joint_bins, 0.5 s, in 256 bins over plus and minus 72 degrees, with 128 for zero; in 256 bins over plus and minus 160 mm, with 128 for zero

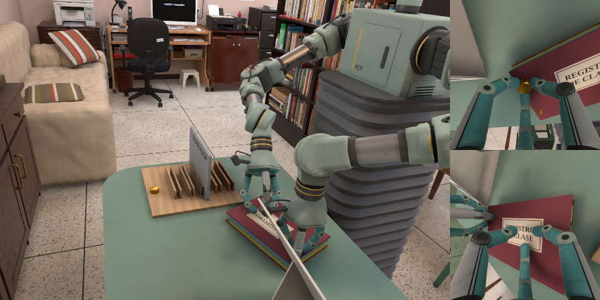R joints 62 5 -88 80 -130 49 -13, 504 193 53, 17 65 -74, -18 -72 -67, 30, tips 0 -23 146, 20 12 147, -20 12 146. L joints 81 53 -106 94 -120 80 -45, 487 340 47, 0 0 -100, 41 -91 0, 20, tips 0 18 146, 16 -9 145, -16 -8 146. Torso joints 434. Base. Camera 850 802 567, -31 -83 -46, -95 32 7

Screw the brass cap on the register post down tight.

128 128 128 128 128 128 128 78 128 128 128 128 128 128 128 128 128 136 127 116 128 135 120 28 9 128 128 128 128 128 128 129 128 127 128 128 128 128
